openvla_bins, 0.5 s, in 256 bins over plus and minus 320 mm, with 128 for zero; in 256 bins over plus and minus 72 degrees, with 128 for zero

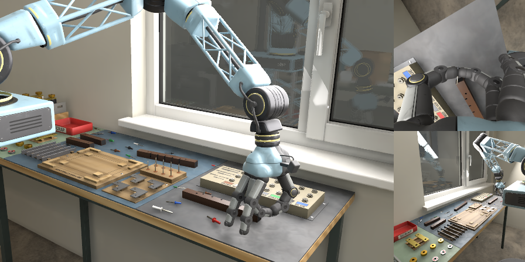R 182 207 1011, 6 99 14, -90 12 -43, 0, tips 0 -14 158, 30 96 176, 0 7 160, -30 101 174. Camera 509, 2 -96 -27

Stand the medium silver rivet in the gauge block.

132 113 141 108 108 100 0 128 128 128 128 128 128 128 128 128 128 128 128
